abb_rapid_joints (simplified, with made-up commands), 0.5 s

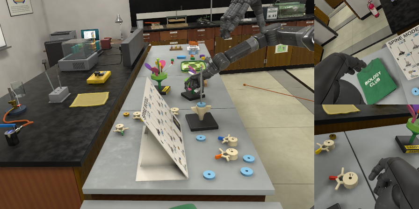R joints 43 87 -65 91 51 -30 94, 473 -576 125, 41 29 -87, 58 -81 -1, 38, tips 15 11 113, 15 83 114, 6 44 74, -10 41 64, -21 39 59. L joints 108 6 -58 74 62 -111 57, 500 -6 522, 0 0 -100, -100 0 0, 96, tips 15 12 123, 21 -106 124, 4 -106 125, -13 -107 122, -28 -104 102. Torso joints 388. Base. Camera 857 669 638, -13 -90 -40, -98 18 -7
T_ROB_R: MoveAbsJ [43.2,87.0,-64.6,90.5,51.3,-30.3,93.7], v10, fine, tool0;
T_ROB_R: g_MoveTo 37.8;
T_ROB_R: Set_thumb [15.4,10.5,113.4];
T_ROB_R: Set_index [15.3,82.9,114.0];
T_ROB_R: Set_middle [6.4,43.7,73.8];
T_ROB_R: Set_ring [-10.1,41.0,63.8];
T_ROB_R: Set_little [-21.5,38.8,59.3];
T_ROB_L: MoveAbsJ [108.2,6.2,-57.6,73.6,61.7,-111.3,56.7], v10, fine, tool0;
T_ROB_L: g_MoveTo 96.0;
T_ROB_L: Set_thumb [15.1,12.0,123.1];
T_ROB_L: Set_index [21.1,-105.7,124.2];
T_ROB_L: Set_middle [4.0,-106.2,125.3];
T_ROB_L: Set_ring [-12.5,-106.9,121.5];
T_ROB_L: Set_little [-28.1,-104.4,102.2];
Set_torso [388.2];
Set_base [0.0,0.0,0.0];

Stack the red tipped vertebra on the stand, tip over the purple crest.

T_ROB_R: MoveAbsJ [51.8,64.6,-67.5,56.8,72.3,-25.5,58.4], v300, fine, tool0;
T_ROB_R: g_MoveTo 37.9;
T_ROB_R: Set_thumb [15.3,10.8,113.4];
T_ROB_R: Set_middle [6.4,43.7,73.5];
T_ROB_R: Set_ring [-10.1,40.0,65.7];
T_ROB_R: Set_little [-21.2,38.9,59.9];
T_ROB_L: MoveAbsJ [108.3,6.2,-57.6,73.6,61.7,-111.5,56.7], v10, fine, tool0;
Set_torso [387.3];
